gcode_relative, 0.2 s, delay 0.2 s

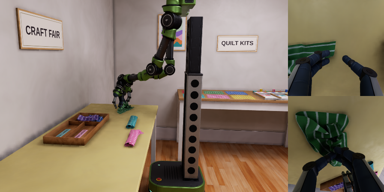R 470 -154 873, 0 38 -93, -90 40 16, 0, tips 0 -8 144, 12 4 146, -12 3 146. L 515 26 868, 0 0 -100, 52 85 0, 31, tips 0 25 146, 12 -23 146, -12 -23 146. Base. Camera 159 2000 1326, 7 -98 -18, -100 -7 1

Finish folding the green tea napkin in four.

T2 G91 G1 X-6.2 Y-8.3 Z-8.0 A0.0 B-0.2 C2.5 S30.9
